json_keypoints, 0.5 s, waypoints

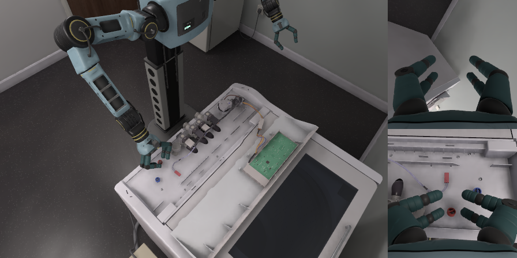R 427 -496 1010, 69 4 -72, 6 -100 0, 28, tips 19 -22 109, 19 22 109, -19 22 109, -19 -22 109. L 399 439 1017, 76 -7 -65, 55 60 58, 60, tips 19 38 131, 19 -38 131, -19 -38 131, -19 38 131. Camera 776 -726 1902, -35 40 -84, 73 68 2
{"right": {"points": [344.6, -500.9, 1096.8, 426.0, -471.9, 1010.1, 428.6, -519.8, 1009.9], "thumb": [18.6, -22.1, 108.9], "index": [18.6, 22.0, 109.1], "middle": [-18.6, 22.1, 109.4], "ring": [-18.6, -22.2, 109.1]}, "left": {"points": [307.7, 447.0, 1094.2, 420.8, 463.3, 1039.9, 377.2, 415.0, 993.6], "thumb": [18.6, 38.2, 131.2], "index": [18.6, -37.8, 131.2], "middle": [-18.6, -37.5, 131.1], "ring": [-18.6, 37.6, 131.0]}}

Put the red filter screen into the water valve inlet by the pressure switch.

{"right": {"points": [412.0, -496.6, 1116.0, 436.9, -477.1, 997.8, 426.1, -523.0, 997.4], "thumb": [18.6, -22.3, 108.6], "index": [18.6, 21.7, 108.7], "middle": [-18.6, 22.2, 109.9], "ring": [-18.6, -22.9, 109.1]}, "left": {"points": [308.3, 447.4, 1093.7, 421.3, 463.6, 1039.4, 377.8, 415.4, 993.1], "thumb": [18.6, 38.4, 131.2], "index": [18.6, -37.7, 131.2], "middle": [-18.6, -37.6, 131.0]}}
